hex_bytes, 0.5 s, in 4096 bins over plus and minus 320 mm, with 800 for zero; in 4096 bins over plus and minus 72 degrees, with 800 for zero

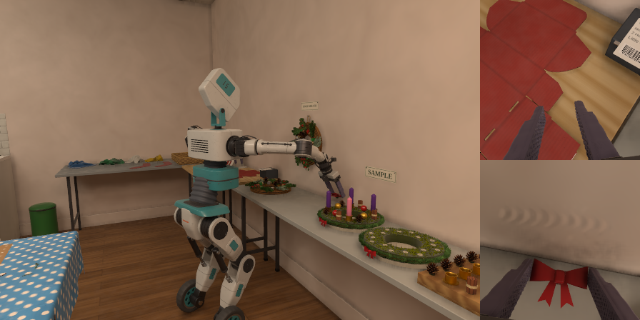R 582 469 1774, 45 87 21, 43 0 -90, 80. L -16 369 2457, 19 87 46, 93 0 -38, 44. Base. Camera 535, 0 14 99, 100 2 0

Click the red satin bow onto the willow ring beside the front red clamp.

79D59767A7FA80680C6E1800800800800800800A8C800800800
